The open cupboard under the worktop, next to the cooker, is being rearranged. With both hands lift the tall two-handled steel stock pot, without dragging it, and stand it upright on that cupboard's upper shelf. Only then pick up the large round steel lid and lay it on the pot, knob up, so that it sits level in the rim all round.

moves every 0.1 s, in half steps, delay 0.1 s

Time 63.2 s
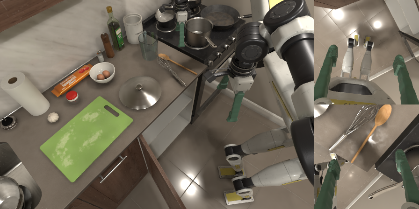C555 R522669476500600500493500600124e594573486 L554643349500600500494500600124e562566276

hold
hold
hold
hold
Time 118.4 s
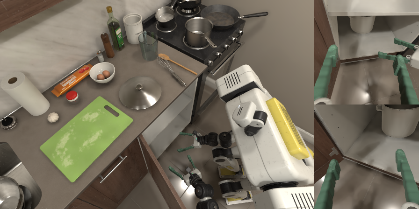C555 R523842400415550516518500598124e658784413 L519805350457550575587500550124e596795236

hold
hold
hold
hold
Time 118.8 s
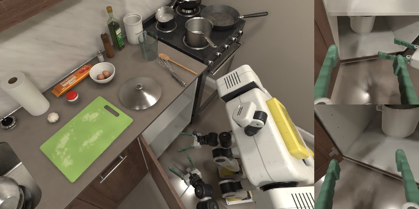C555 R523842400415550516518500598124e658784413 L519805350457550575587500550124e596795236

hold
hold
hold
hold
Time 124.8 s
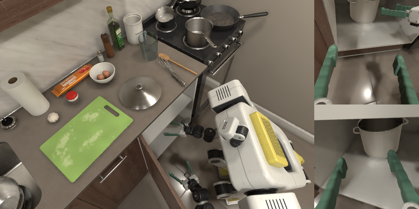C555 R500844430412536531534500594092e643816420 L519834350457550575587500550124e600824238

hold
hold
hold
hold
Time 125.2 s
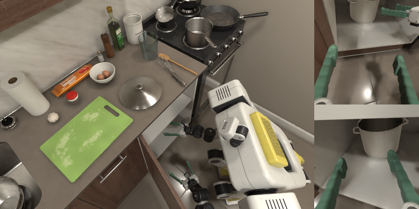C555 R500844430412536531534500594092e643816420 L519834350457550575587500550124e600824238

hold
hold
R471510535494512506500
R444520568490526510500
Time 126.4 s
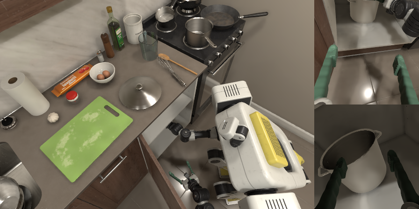C555 R472852468430525567571524566092e604829411 L519834350457550575587500550124e600824238

R447492578500536509500
R452488570502532508500
R472492543500520504500
hold
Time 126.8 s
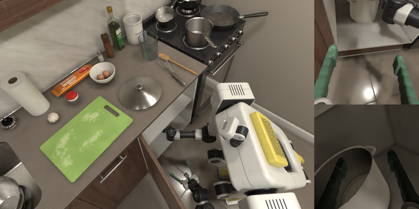C555 R461850484446520582583528547092e577828408 L519834350457550575587500550124e600824238

hold
hold
hold
hold
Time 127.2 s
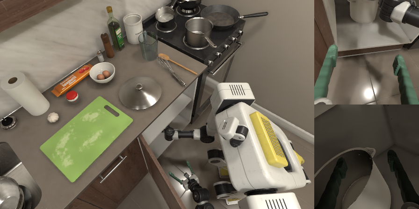C555 R461850484448521583584529546092e574827408 L519834350457550575587500550124e600824238

hold
hold
hold
hold
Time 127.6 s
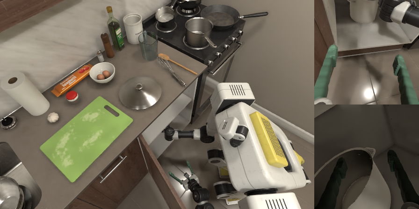C555 R461850484448521583584529546092e574827408 L519834350457550575587500550124e600824238

hold
hold
hold
hold
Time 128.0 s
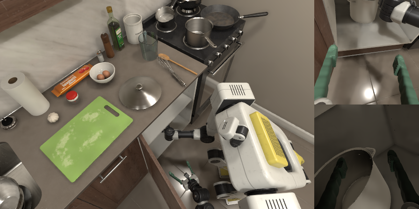C555 R461850484448521583584529546092e574827408 L519834350457550575587500550124e600824238

hold
hold
hold
hold
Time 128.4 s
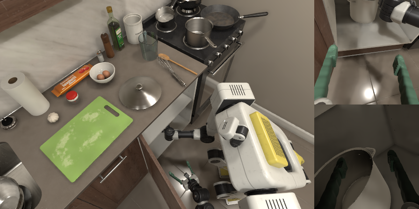C555 R461850484448521583584528546092e574827408 L519834350457550575587500550124e600824238

hold
hold
hold
hold
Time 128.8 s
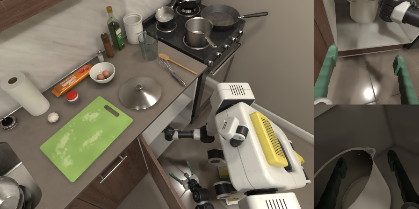C555 R461850484448521583584528546092e574827408 L519834350457550575587500550124e600824238

hold
hold
hold
hold
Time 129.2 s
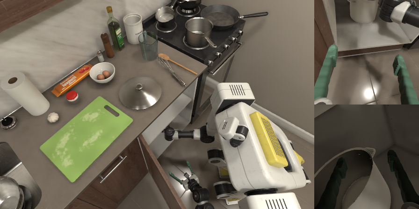C555 R461850484448521583584528546092e574827408 L519834350457550575587500550124e600824238

hold
hold
hold
hold
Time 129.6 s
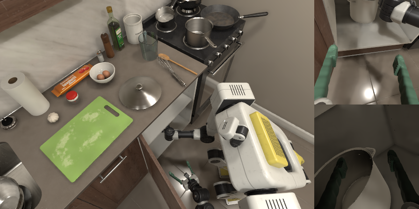C555 R461850484448521583584528546092e574827408 L519834350457550575587500550124e600824238

hold
hold
hold
hold
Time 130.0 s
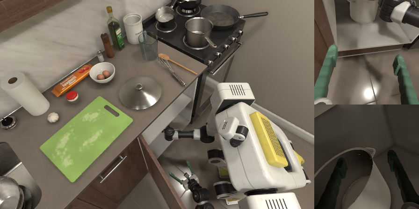C555 R461850484448521583584528546092e574827408 L519834350457550575587500550124e600824238

hold
hold
hold
hold
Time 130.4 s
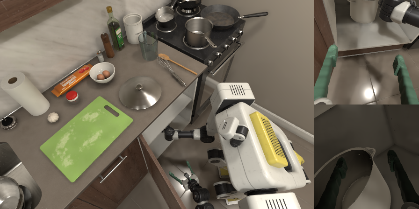C555 R461850484448521583584529546092e574827408 L519834350457550575587500550124e600824238

hold
hold
hold
hold
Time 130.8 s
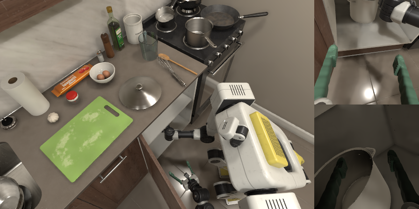C555 R461850484448521583584528546092e574827408 L519834350457550575587500550124e600824238

hold
hold
hold
hold
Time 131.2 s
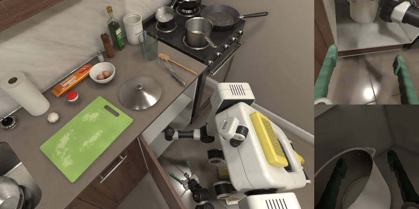C555 R461850484448521583584529546092e574827408 L519834350457550575587500550124e600824238

hold
hold
hold
hold
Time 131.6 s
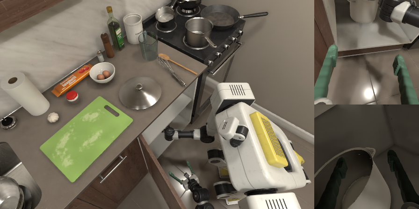C555 R461850484448521583584528546092e574827408 L519834350457550575587500550124e600824238

hold
hold
hold
hold
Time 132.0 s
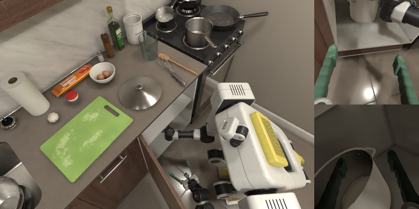C555 R461850484448521583584528546092e574827408 L519834350457550575587500550124e600824238

hold
hold
hold
hold
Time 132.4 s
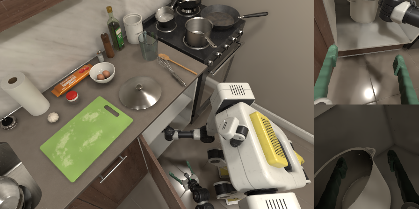C555 R461850484448521583584528546092e574827408 L519834350457550575587500550124e600824238

hold
hold
R497522506487504505500
R495546512475508509500
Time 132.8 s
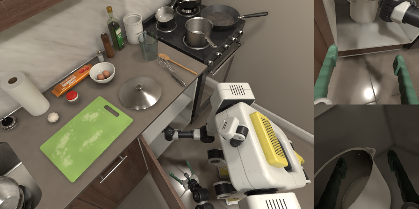C555 R461851484448522583584529545092e574827408 L519834350457550575587500550124e600824238

R492556511472508511500
R494556510470506512500e487496505
R497544511472508516500e488498507
R496534509475510516500e485496497
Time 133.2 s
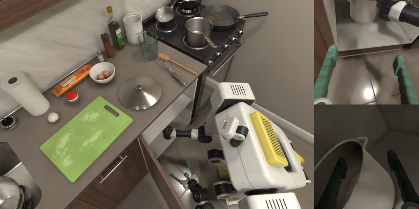C555 R459863487450535579582548530092e569826407 L519834350457550575587500550124e600823238

R496530505478512517500
R498524505480512518500
R497514504488508511500
R498504501495502503500
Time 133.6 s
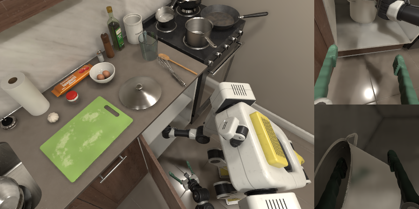C555 R459869488452540578578560517092e566825406 L519834350457550575587500550124e600823238

hold
hold
hold
hold
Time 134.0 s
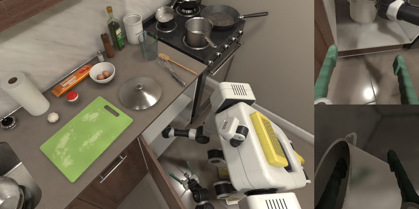C555 R458869488452541578578561516092e566825406 L519834350457550575587500550124e600823238

R500500500500500500460
R500500500500500500460
R500500500500500500460
R500500500500500500460
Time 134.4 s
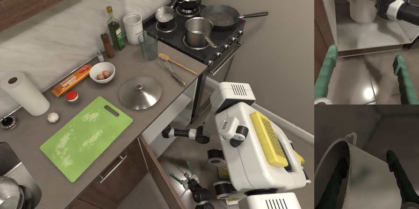C555 R458869488452541578578561516082e566825406 L519834350457550575587500550124e600823238

R500500500500500500460
R500500500500500500460
R502500499500500500460
R502500499500500500460
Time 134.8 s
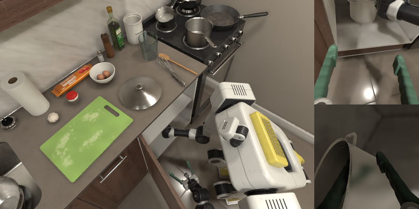C555 R458869488452541578578561516037e566825406 L519834350457550575587500550124e600823238

R503502501500500500469
R502504499
hold
hold
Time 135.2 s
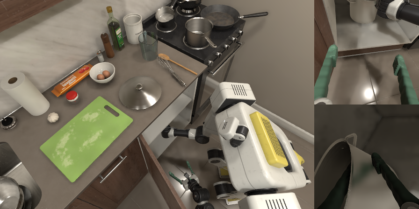C555 R458868489453541578579559516023e565825406 L519834350457550575587500550124e600823238

hold
hold
hold
hold
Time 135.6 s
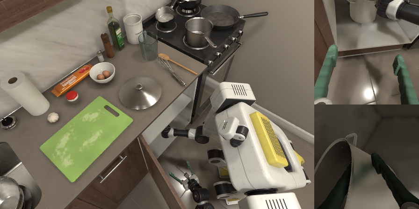C555 R458868489453542578580558517022e565824406 L519834350457550575587500550124e600823238

hold
R502504499
R508506502497494511500
R513508507496486514500
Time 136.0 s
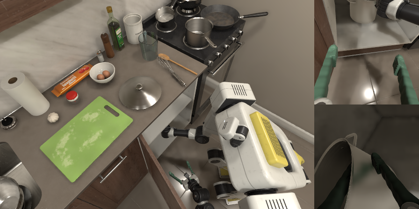C555 R458868489453542578580558517022e565825406 L519834350457550575587500550124e600823238

R511506508496476514500
R502506508499468510500
R497506506500466509500
R496506505500466509500
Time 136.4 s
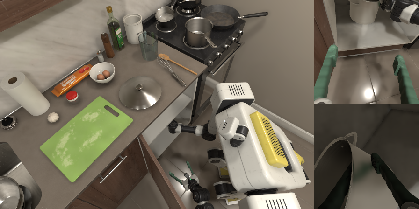C555 R460868490436541565572561532020e579828412 L519834350457550575587500550124e600823238

R496506505500466509500
R496506505499464507500
R495506503499464507500
R496504500502466508500
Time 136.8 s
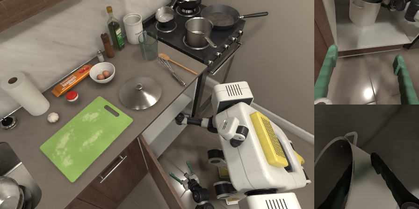C555 R458869490419541542559561553019e594828432 L519834350457550575587500550124e600823238

R494504494511474503500
R493502488517484497500
R490494483515492498500
R495488482512498500500
